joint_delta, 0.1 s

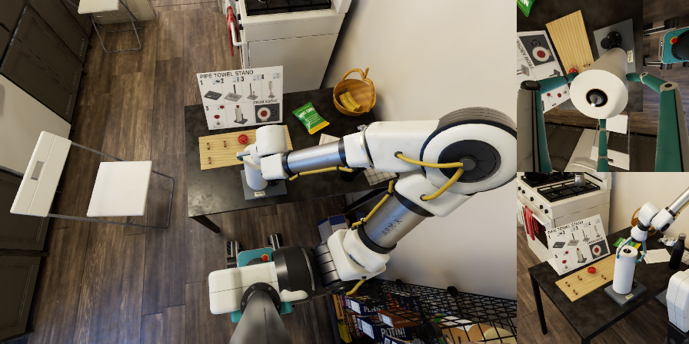R joints 165 21 -140 143 114 -35 -51, 441 -62 301, 28 10 -96, -73 67 -14, 101, tips 0 -58 199, 48 29 200, -49 28 199. Torso joints 315. Camera 86 -14 1075, 37 -5 -93, -15 -99 0

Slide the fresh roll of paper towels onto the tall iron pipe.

R485501493508463507527485t501511500i491490499m510494500
